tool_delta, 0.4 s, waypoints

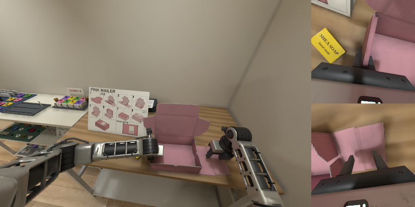R 303 532 284, -7 99 12, 99 8 -7, 55. L -15 554 321, 3 90 43, 100 0 -8, 9. Base. Camera 573, 0 57 82, 100 0 0

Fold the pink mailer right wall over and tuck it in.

R508550504500496500500 L493499515501502500491 B500500500
